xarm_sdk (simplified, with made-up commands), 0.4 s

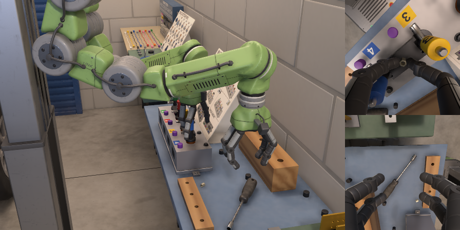R 456 -333 199, 0 1 -100, -100 0 0, 55, tips 18 -36 146, 18 35 146, -18 36 146, -18 -36 146. L 400 25 128, 0 0 -100, 68 73 0, 7, tips 18 12 147, 18 -11 147, -18 -74 147, -18 74 147. Base. Camera 131 -1096 682, 16 90 -41, 98 -18 -2
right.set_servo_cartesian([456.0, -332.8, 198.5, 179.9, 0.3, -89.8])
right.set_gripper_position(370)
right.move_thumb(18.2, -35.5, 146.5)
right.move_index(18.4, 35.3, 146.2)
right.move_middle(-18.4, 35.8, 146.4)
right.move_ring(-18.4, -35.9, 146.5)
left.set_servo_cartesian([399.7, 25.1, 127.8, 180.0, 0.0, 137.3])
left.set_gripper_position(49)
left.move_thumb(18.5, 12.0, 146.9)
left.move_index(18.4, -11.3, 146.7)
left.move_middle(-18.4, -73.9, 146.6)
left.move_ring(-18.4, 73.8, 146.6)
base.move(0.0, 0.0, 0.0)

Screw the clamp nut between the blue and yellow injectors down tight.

right.set_servo_cartesian([456.1, -333.0, 198.4, 179.9, 0.2, -89.8])
right.set_gripper_position(371)
right.move_thumb(18.2, -35.6, 146.5)
right.move_index(18.4, 35.6, 146.2)
right.move_middle(-18.4, 36.5, 146.3)
right.move_ring(-18.4, -36.3, 146.5)
left.set_servo_cartesian([385.5, 19.6, 125.8, 180.2, 0.2, 90.5])
left.set_gripper_position(0)
left.move_thumb(18.6, 2.2, 145.4)
left.move_index(18.4, -4.8, 146.1)
left.move_middle(-18.4, -73.2, 146.6)
left.move_ring(-18.4, 73.1, 146.6)
